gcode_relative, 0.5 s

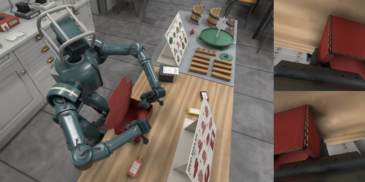R 352 -242 808, -55 10 -83, -19 -98 1, 9. L 400 -18 816, -56 11 -82, -19 -98 0, 10. Base. Camera 509 -668 1706, -12 65 -75, 98 19 0

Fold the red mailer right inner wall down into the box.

T1 G91 G1 X0.0 Y0.0 Z0.0 A0.0 B0.0 C0.0 S0.0
T2 G91 G1 X-2.4 Y0.7 Z-17.6 A0.0 B-0.2 C0.5 S8.9
